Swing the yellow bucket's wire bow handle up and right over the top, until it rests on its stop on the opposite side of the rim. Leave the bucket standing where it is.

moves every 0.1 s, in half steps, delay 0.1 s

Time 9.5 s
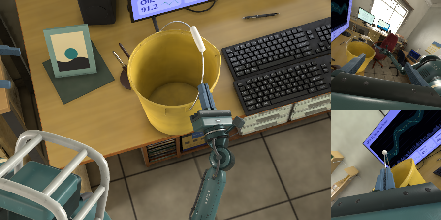C562 R512834451479480596579555529003e498866331 L395786437599516495500474403110e325832392

R516522509485500533500e498498505
R515522507487500533500e496498506
R515524505487500535500e493500505
R513524506487500535500e493500505
R513524506487500535500e494498507
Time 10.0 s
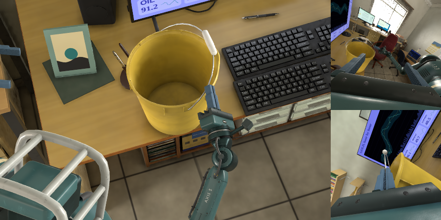C562 R517839453484486598556581521003e496866332 L395786438599516495500474403110e325832392

R510524505487498535500e494498507
R510526503487500535500
R508526504487500535500
R507526502487500535500
R505524502488500530500
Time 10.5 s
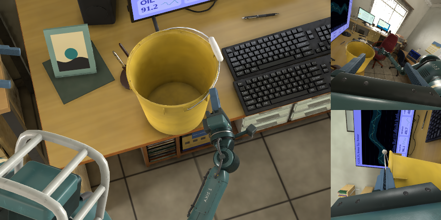C562 R520846454487493599526596510003e494866333 L395786438599516495500474403110e325832392

R503522501489500528500
R503516501491500522500
R500512500495500515500
R500506500496500508500
hold
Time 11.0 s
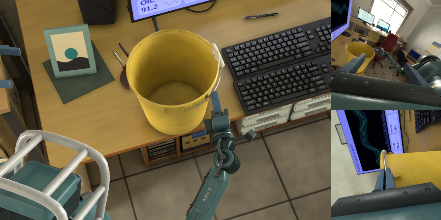C562 R521852454488499599503600502003e492866334 L395786438599516495500474403110e325832392

hold
hold
R500498500500500500523
R501498497
R506498487
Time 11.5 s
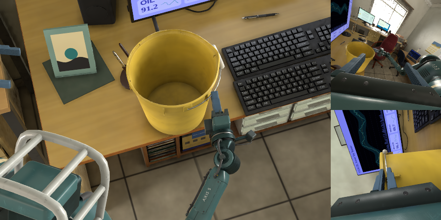C562 R521852454488499599501600501008e492866334 L395786438599516495500474403110e325832392

R515498473499498498518
R524488455
R528476443500500500540
R527462441500500500540
R525448446502500499540e510506475
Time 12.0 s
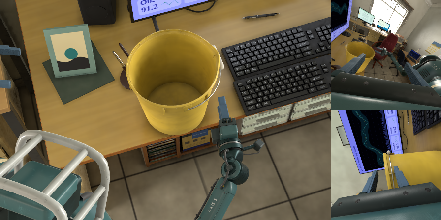C562 R526848444487500599502600500049e494868328 L395786437599516495500474403110e325832392

R519438454503500501540e510502486
R516440462500500500540e514500492
R512448474500500500539
R507462485
R502480493
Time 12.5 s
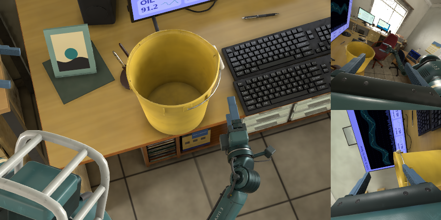C562 R530833433488499599502600501094e498869324 L395786437599516495500474403110e325832392

hold
hold
R501500502
hold
hold
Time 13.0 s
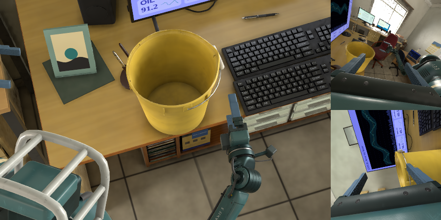C562 R530832433488499599502600501110e498868324 L395786438599516495500474403110e325832392

hold
hold
hold
hold
hold
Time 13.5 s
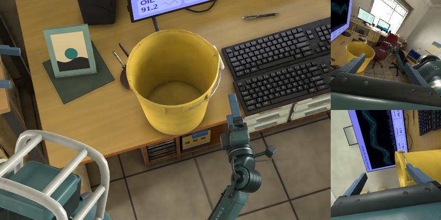C562 R530832433488499599502600501110e498868324 L395786438599516495500474403110e325832392

done
